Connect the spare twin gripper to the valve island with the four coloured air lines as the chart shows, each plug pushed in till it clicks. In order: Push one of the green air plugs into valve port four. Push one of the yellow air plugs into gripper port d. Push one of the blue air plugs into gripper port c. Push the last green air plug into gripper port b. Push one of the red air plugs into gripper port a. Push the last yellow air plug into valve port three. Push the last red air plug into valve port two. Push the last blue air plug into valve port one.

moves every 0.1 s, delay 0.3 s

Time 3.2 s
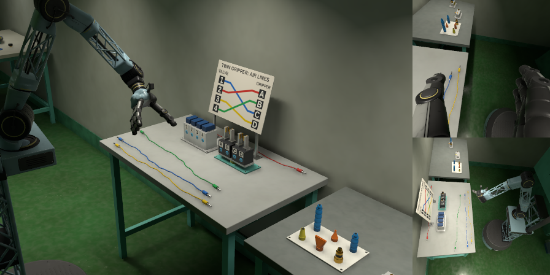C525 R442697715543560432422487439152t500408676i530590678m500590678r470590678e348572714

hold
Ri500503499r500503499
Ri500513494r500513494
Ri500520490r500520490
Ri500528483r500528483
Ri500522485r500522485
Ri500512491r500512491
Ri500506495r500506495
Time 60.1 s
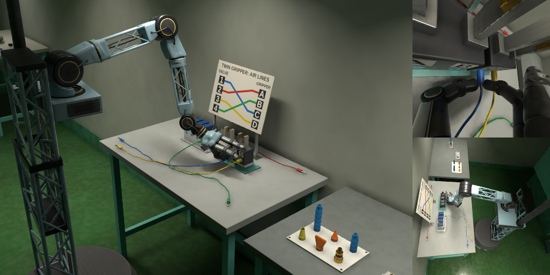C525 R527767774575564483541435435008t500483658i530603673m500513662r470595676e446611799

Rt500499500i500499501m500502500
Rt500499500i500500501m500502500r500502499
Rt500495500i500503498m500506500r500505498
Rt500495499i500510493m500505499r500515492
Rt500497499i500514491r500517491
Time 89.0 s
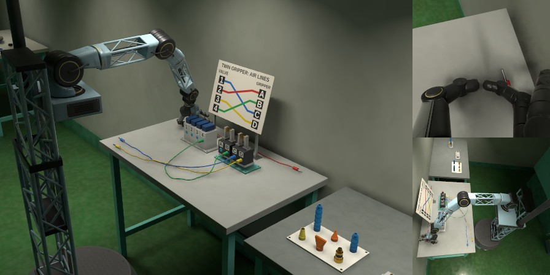C525 R471780913497590544594487532006t500484658i530622659m500513660r470625657e441633810

R490500504503481503500
R491500503503481503500
R492500503503482502500
R494500502502485502500
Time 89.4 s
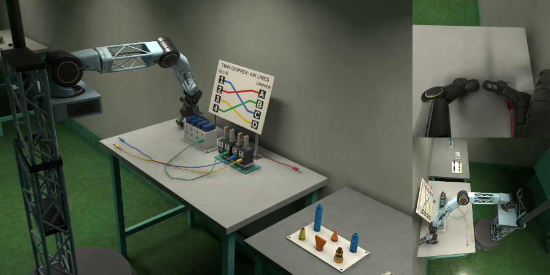C525 R467780915483588545583488555006t500484658i530622659m500513660r470625657e447641803

R494499503501487502500
R495500502501491502500
R497500501501494501500t500498500m500502500
R499499500t500495500m500506500
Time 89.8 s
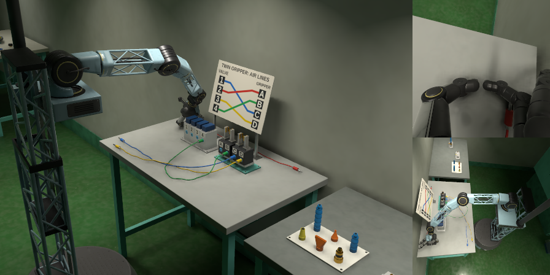C525 R463780916471586542568488573006t500484658i530622659m500513660r470625657e448650801

R499497500t500492500m500509500
Rm500507500
hold
hold
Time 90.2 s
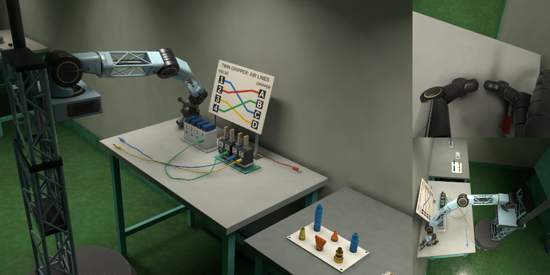C525 R462780916466585540562488578012t500482658i530622659m500516660r470625657e447654802

hold
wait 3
R500497500t500497500m500503500
R500493500500501500500t500493500m500507500
R501488499501504501500t500490501m500510500
